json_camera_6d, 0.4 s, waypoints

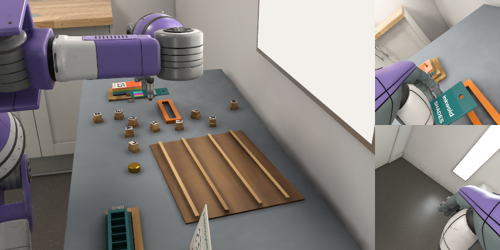R -474 34 538, 3 90 43, 18 42 -89, 96, tips 15 -12 123, 21 106 124, 4 106 125, -13 107 122. L -112 -97 1289, 2 90 43, 20 41 -89, 46, tips 15 -16 124, 24 -77 125, 6 -77 125, -10 -42 57. Base. Camera 532, -3 -90 -43
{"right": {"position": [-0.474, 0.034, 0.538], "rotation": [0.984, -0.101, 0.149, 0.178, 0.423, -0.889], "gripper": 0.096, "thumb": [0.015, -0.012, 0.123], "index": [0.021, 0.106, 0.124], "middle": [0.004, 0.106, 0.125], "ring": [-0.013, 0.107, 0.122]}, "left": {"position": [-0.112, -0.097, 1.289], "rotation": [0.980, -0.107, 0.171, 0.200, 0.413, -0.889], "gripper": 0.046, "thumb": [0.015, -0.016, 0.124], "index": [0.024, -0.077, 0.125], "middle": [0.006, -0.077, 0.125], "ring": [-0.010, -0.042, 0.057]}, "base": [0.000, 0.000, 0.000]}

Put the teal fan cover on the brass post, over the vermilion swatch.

{"right": {"position": [-0.474, 0.034, 0.538], "rotation": [0.984, -0.100, 0.149, 0.178, 0.422, -0.889], "gripper": 0.096, "thumb": [0.015, -0.012, 0.123], "index": [0.021, 0.106, 0.124], "middle": [0.004, 0.106, 0.125], "ring": [-0.013, 0.107, 0.122]}, "left": {"position": [-0.171, -0.133, 1.364], "rotation": [0.983, -0.100, 0.153, 0.181, 0.421, -0.889], "gripper": 0.032, "thumb": [0.016, -0.023, 0.123], "index": [0.024, -0.074, 0.125], "middle": [0.006, -0.074, 0.124], "ring": [-0.010, -0.042, 0.057]}, "base": [0.000, 0.000, 0.000]}
